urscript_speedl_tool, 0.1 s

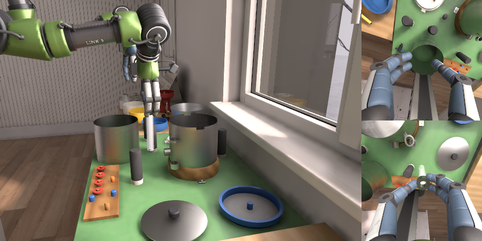R -92 192 727, 0 100 0, 37 0 -93, 15, tips 0 -16 144, 12 17 146, -12 16 146. L -195 146 1053, 0 100 0, 44 0 -90, 40, tips 0 29 145, 12 -28 146, -12 -28 146. Base. Camera 452, 0 29 96, 100 1 0

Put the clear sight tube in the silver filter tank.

speedl(in_tool([0.178, -0.046, -0.087, -0.02, -0.01, -0.53]), a=5) # right
rq_move(254) # right
set_thumb([0.000, 0.000, 0.000]) # right
set_index([0.000, 0.000, 0.000]) # right
set_middle([0.000, 0.000, 0.000]) # right
speedl(in_tool([0.000, 0.000, 0.000, 0.00, 0.00, 0.00]), a=5) # left
rq_move(175) # left
set_thumb([0.000, 0.000, 0.000]) # left
set_index([0.000, 0.000, 0.000]) # left
set_middle([0.000, 0.000, 0.000]) # left
set_base([0.000, 0.000, 0.00])
